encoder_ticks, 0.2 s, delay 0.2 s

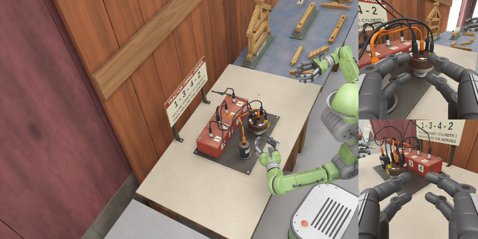R joints 46 -32 73 59 132 -136 58, 454 -243 186, 50 84 -19, 86 -51 0, 21, tips 18 -19 147, 18 19 147, -18 19 147, -18 -19 147. L joints 56 -34 25 107 132 -125 52, 386 206 147, 71 -70 -6, -70 -71 0, 25, tips 18 21 146, 18 -20 147, -18 -20 147, -18 20 147. Torso joints 687. Base. Camera -131 1077 1423, 54 -42 -73, -73 -66 -16
2572,1688,2875,2714,3553,504,2703,21,18,-19,147,18,19,147,-18,19,147,-18,-19,147,2681,1667,2329,3266,3554,622,2639,25,18,21,146,18,-20,147,-18,-20,147,-18,20,147,687,0,0,2048

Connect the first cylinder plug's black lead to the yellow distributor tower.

2572,1688,2875,2715,3553,505,2703,21,18,-19,147,18,19,147,-18,19,147,-18,-19,147,2821,1686,2371,3254,3626,479,2771,40,18,28,146,18,-28,147,-18,-28,147,-18,28,147,687,0,0,2048
